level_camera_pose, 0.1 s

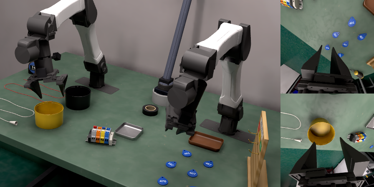R -257 628 1239, 17 97 -15, 99 -17 2, 75. L 142 600 1012, -22 97 8, 97 23 -5, 31. Camera 740, 3 44 90, 100 -8 0
R436657560517597485599483502075 L535650503478597508597523495031

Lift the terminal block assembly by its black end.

R439657558522596483597480516075 L532647505474596508597526505024
